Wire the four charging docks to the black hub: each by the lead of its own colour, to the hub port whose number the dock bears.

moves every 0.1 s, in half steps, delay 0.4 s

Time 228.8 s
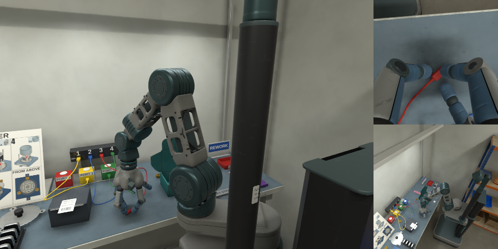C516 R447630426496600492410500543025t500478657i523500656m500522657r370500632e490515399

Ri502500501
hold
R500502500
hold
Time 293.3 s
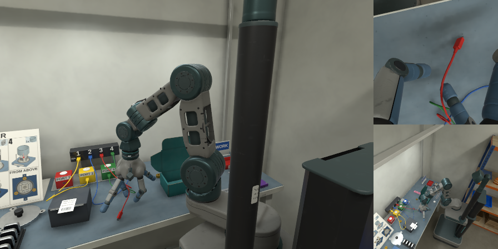C516 R448620429495600500415496552028t500477657i624500638m500524657r376500638e504513406

hold
R500500500500500500500
hold
R500500500
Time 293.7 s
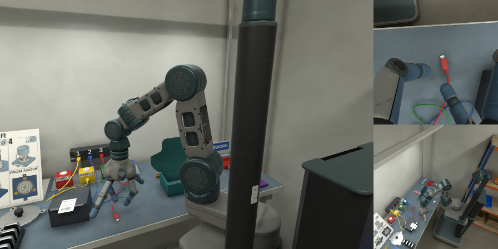C516 R441618419496600492409500541028t500477657i624500638m500524657r376500638e500513405

Rt500501500i498500502m500498500r498500497
Ri487500510
Ri486500511m500499500r499500498
Ri481500513
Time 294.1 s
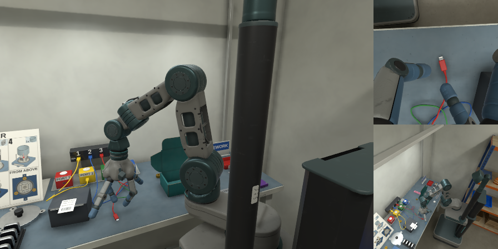C516 R441618419496600492408500540028t500477657i624500638m500524657r376500638e500513405

Ri478500513
Ri478500511
Ri477500510r497500498
Ri476500508
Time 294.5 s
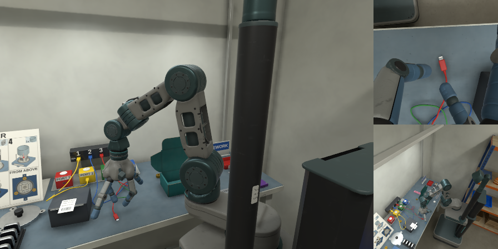C516 R441618419496600492408500540025t500478657i613500647m500522657r377500638e500513405

Ri476500506
Ri476500505
Ri476500503
Ri476500501
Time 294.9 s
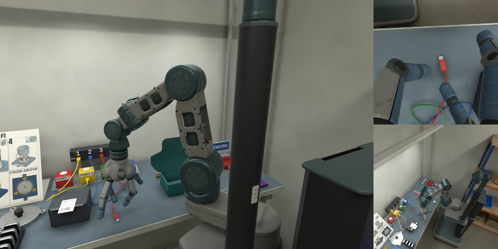C516 R441618419496600492408500540026t500478657i589500660m500522657r375500637e500513405

Ri476500500
Ri480500498
Ri484500497
Ri489500497
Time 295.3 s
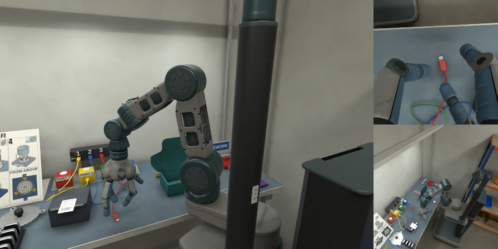C516 R441618419496600492408500540026t500478657i561500666m500522657r374500636e500513405

Ri491500497
Ri491500496
Ri492500496
Ri493500496
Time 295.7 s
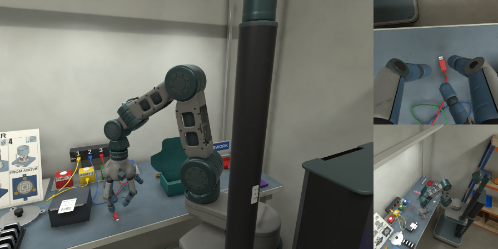C516 R441618419496600492408500540026t500478657i538500664m500522657r374500636e500513405

Ri495500497
hold
hold
R498502499500488500500t500499500i577500496m500501500r502500502
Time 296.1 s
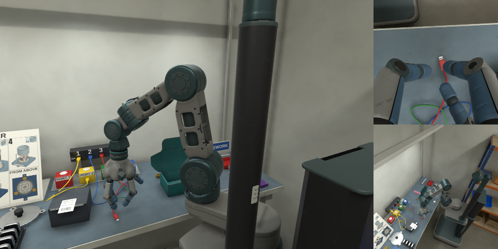C516 R441618419496600492408500540026t500478657i526500659m500522657r374500636e500513405

R496502500498474499500i591500488
R492504499499458497500
R490506498499446497500i541500482
R488506498498442499500i517500488
R488506498496440499500
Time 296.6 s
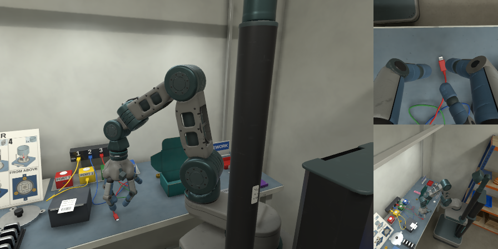C516 R441618419497600492406500535026t500477657i554500664m500523657r375500637e500513405

R488506498494440498500i506500495
R488506498494440500500i506500495
R489506500494444500500i505500495
R492504499496448500500
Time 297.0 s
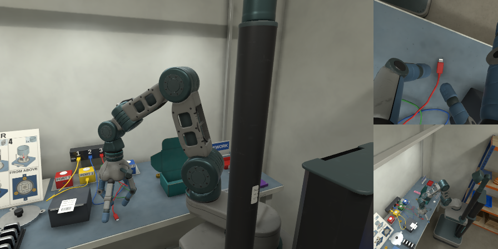C516 R439620419503599490400502490027t500477657i617500644m500523657r376500638e494515408

R492504499496460500500
R494502498497476501500
R498502499498490499500
R500500500500496500500
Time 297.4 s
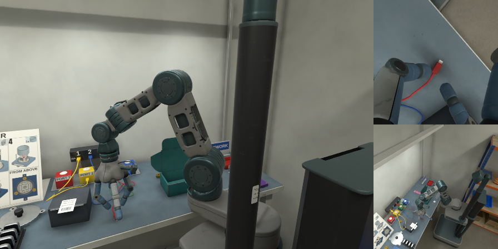C516 R436621418508599488413501450027t500477657i623500639m500523657r376500638e490517411

hold
hold
Rt500501500i499500501m500499500r498500498
Ri488500510
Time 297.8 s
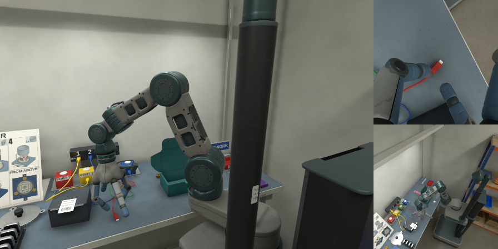C516 R436621418510599487420500440027t500477657i624500639m500523657r376500638e488518412

Ri487500511
Ri483500513
Ri479500513
Ri478500512
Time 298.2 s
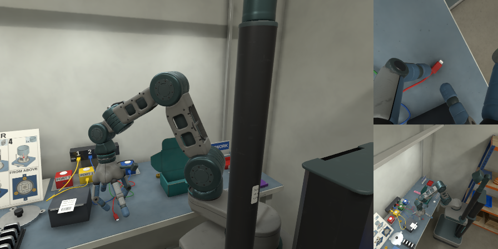C516 R436621418510599488420500440027t500477657i623500639m500523657r375500637e488518412

Ri477500511
Ri477500509
Ri476500507
Ri476500506
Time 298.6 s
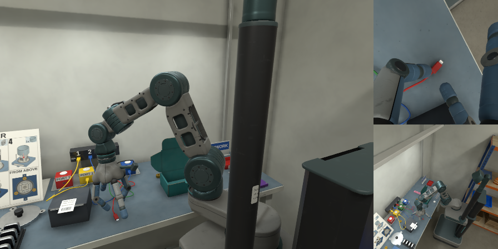C516 R436621418510599488420500440026t500478657i603500654m500522657r374500636e488518412

Ri475500504
Ri479500502
Ri485500501
Ri489500499
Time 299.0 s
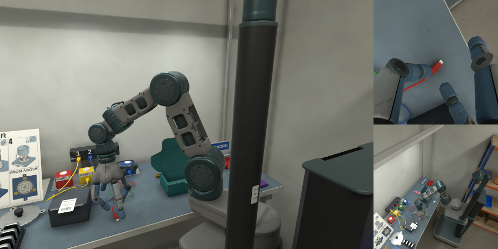C516 R436621418509599488420500440026t500478657i576500665m500522657r374500636e488518412

Ri491500499
Ri493500499
Ri492500498
Ri492500498
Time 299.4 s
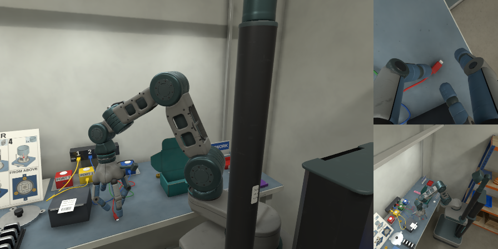C516 R436621418509599488420500440026t500478657i553500668m500522657r374500636e488518412

Ri493500498
Ri493500497
Ri493500497
Ri493500497
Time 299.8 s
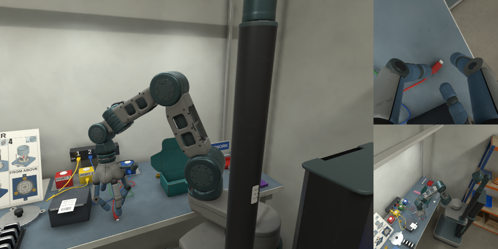C516 R436621418510599488420500440026t500478657i542500666m500522657r374500636e488518412

Ri493500497
Ri493500496
Ri493500496
Ri494500496
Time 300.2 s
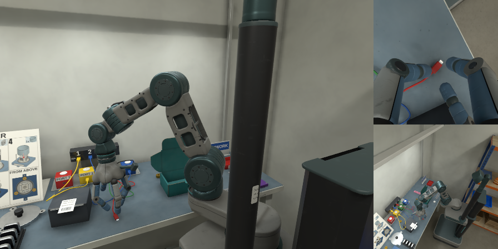C516 R436621418509599488420500440026t500478657i534500663m500522657r374500636e488518412

hold
hold
R500512500501500503500r498500498
R499524502505500504500
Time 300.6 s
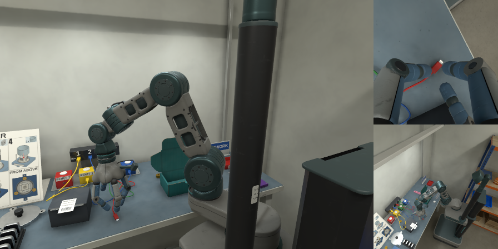C516 R436621418509599488420500440026t500478657i527500659m500522657r374500636e488518412

R500530504509500505500
R501530503509500505500r498500498
R501526503505500504500
R500522500
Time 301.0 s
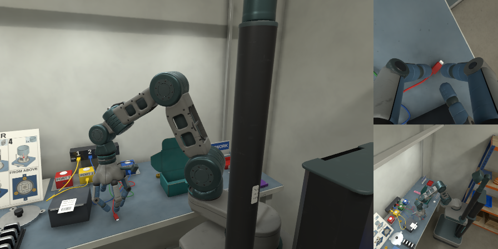C516 R436624419508599489420500440026t500478657i524500657m500522657r373500635e488518412

R500516500r498500498
R500512500
R503506499i501500501
R503506497i501500501r499500498
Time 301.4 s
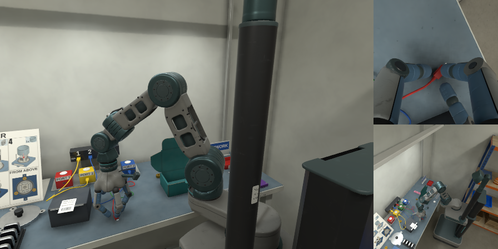C516 R436630419506600493420500440026t500478657i524500657m500522657r371500633e486519411

R504506495
R504504495
R503504497
hold
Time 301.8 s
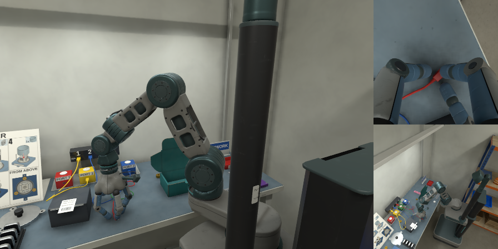C516 R436631419505600493420500440026t500478657i522500656m500522657r370500632e486519411

Ri502500501
hold
hold
hold
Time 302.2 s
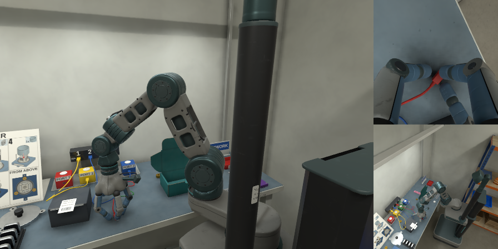C516 R436631418505600493420500440026t500478657i521500656m500522657r369500631e486519411

R501502498
hold
hold
hold
hold
